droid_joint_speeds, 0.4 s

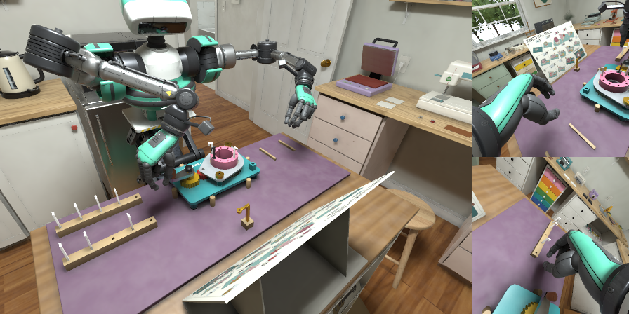R joints 129 29 -126 90 92 -100 136, 524 -230 139, 0 -1 -100, 6 -100 1, 3, tips 15 34 124, 16 60 125, 6 43 74, -10 40 66, -22 40 59. L joints 117 78 -106 102 126 -44 -10, 519 253 177, 1 -47 -88, -88 41 -23, 31, tips 15 -24 124, 23 -69 125, 6 -70 125, -10 -40 66, -22 -39 60. Torso joints 226. Base. Camera 1005 -380 558, -64 52 -57, 61 79 4

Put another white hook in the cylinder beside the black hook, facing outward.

[-0.03, 0.37, -0.11, -0.02, -0.22, 0.11, -0.20, 0.97, 0.000, 0.000, 0.000, 0.000, 0.000, 0.000, 0.000, 0.000, 0.000, 0.000, 0.000, 0.000, 0.000, 0.000, 0.000, 0.00, 0.00, 0.00, 0.00, 0.00, 0.00, -0.01, 0.68, 0.000, 0.000, 0.000, 0.000, 0.000, 0.000, 0.000, 0.000, 0.000, 0.000, 0.000, 0.000, 0.000, 0.000, 0.000, 0.000, 0.000, 0.000, 0.000]
